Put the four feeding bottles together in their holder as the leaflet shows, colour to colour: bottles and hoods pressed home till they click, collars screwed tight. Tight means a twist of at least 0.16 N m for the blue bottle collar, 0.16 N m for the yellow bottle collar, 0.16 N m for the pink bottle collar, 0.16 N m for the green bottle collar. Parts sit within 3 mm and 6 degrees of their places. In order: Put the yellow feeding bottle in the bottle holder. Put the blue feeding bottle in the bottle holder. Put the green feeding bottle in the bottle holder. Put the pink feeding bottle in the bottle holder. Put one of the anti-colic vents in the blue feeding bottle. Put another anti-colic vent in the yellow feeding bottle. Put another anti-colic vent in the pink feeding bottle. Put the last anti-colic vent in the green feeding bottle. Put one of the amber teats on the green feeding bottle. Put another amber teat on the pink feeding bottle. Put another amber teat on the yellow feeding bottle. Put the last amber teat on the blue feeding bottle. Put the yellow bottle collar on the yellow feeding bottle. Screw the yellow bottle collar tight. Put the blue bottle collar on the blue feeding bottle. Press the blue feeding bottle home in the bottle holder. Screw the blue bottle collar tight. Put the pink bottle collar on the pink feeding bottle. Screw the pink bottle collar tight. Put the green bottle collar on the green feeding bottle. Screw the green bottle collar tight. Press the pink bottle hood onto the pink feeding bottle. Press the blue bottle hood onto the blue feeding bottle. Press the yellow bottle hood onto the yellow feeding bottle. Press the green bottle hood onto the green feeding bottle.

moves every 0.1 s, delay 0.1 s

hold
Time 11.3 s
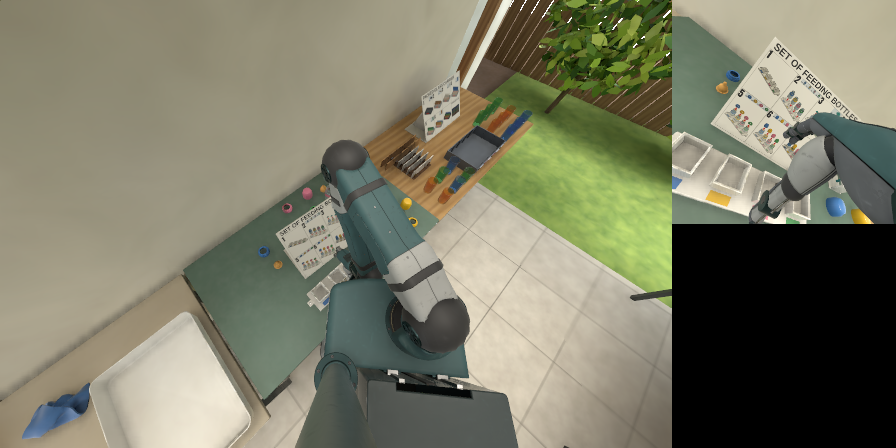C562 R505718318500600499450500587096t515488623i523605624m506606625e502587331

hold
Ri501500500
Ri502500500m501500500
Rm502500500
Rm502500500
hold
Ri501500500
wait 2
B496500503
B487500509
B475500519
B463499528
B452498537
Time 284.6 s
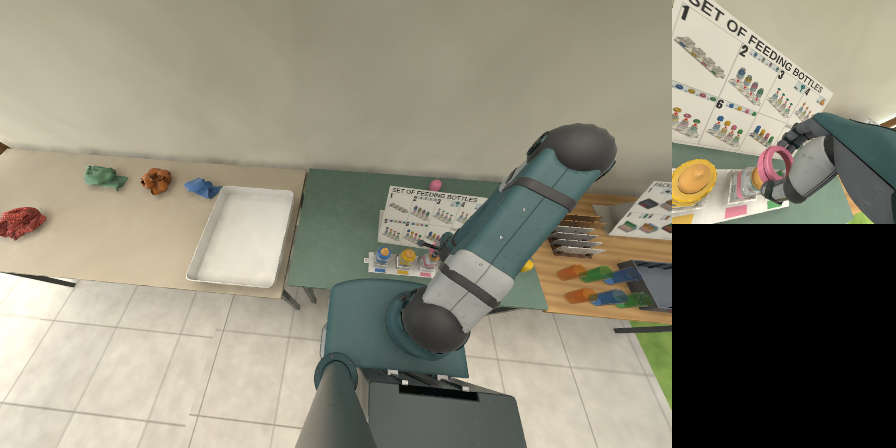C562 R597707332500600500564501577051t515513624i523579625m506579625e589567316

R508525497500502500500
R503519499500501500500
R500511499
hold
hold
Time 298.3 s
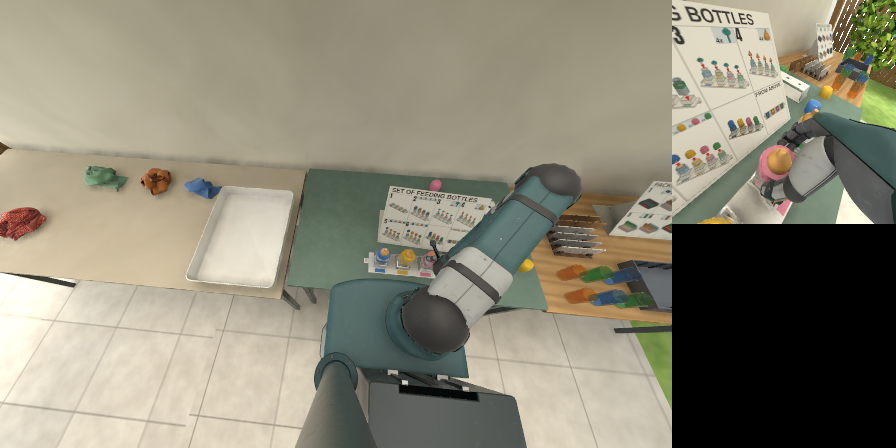C562 R601725331477591533596517521055t515512625i524582626m507584625e601590319

R498497507475451488500t500498500
R497498507478448485500
R495499505482447482500m499500500
R494500503486448479500
R493501501489449476500
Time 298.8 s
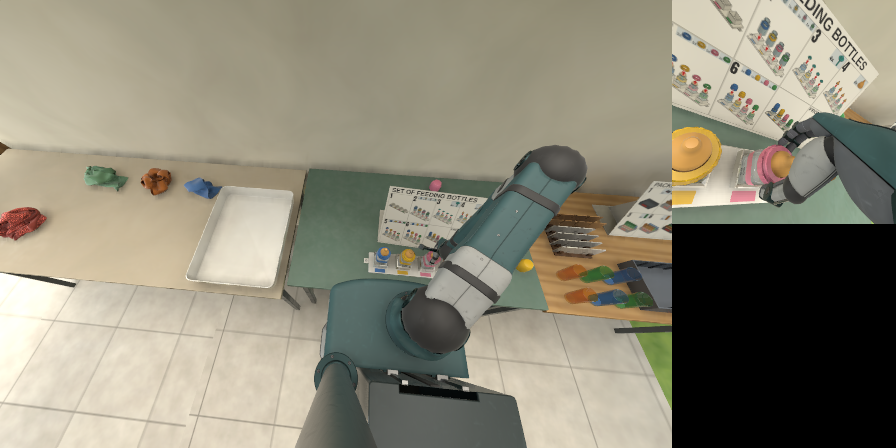C562 R601725331501598480550517585059t515510625i524584625m506585625e595580320

R493501500493454474500
R493501499496461475500t500505500i499495500m500495500
R495502499498477484500
R499502500500494496500i500495500m500495500
R503501501501514510500t500504500i500495500m500495500
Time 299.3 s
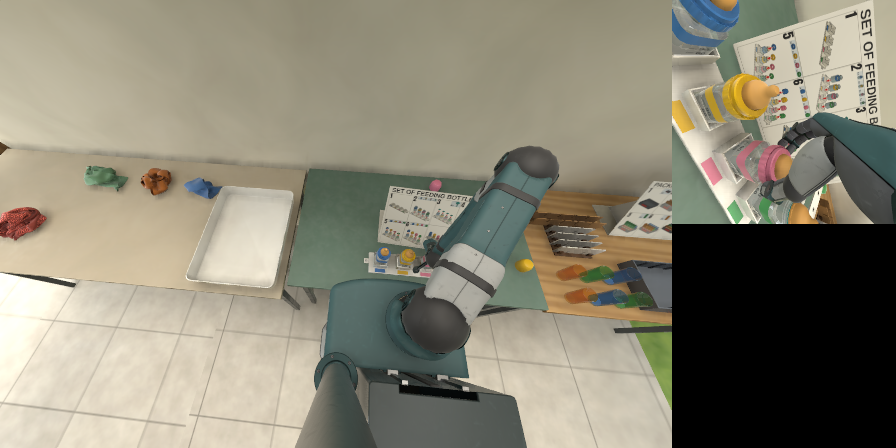C562 R600725331548587486495518598052t515514625i524581625m506581626e591586326

R506499501503531521500t500502500i500499500m500499500
R507499500506543526500t501503500
R507499499509549526500
R506500498512552523500m500498499
R505500496515553520500t502502500i499498500
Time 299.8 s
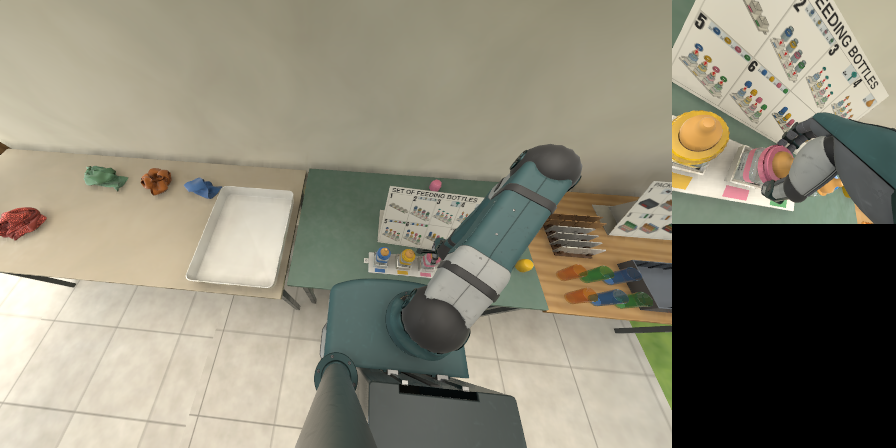C562 R600725331499598481551517584051t514514625i524581625m506580626e594581322

R503501494519553517500
R502502493523551514500
R500502492526546510500t501503500i500497500m500497500
R499503492526538507500t501502500i500498500m500498500
R498503495517523504500t500501500i500499500m500499500
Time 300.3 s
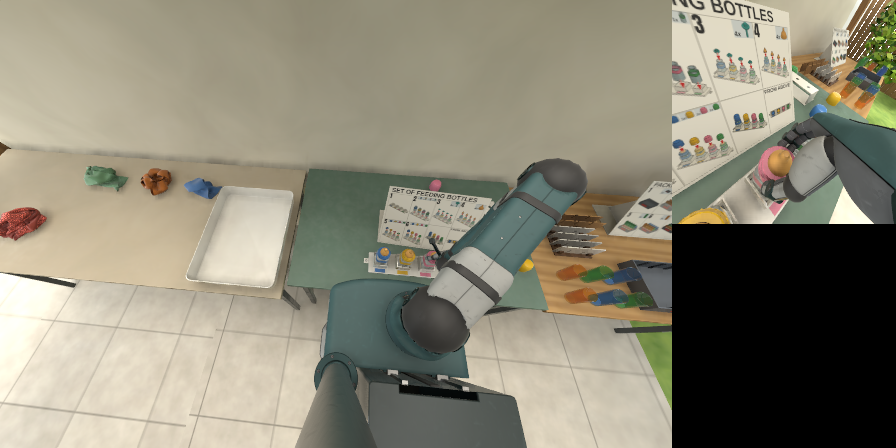C562 R601725331477591534596518520051t515514625i524580626m506581625e600586319

R499502498505506501500t500499500i500502500m500501500
R500500502490486497500t500496500i500504500m500503500
R501498505478469494500
R500497507474458491500
R498497507475451488500t500498500
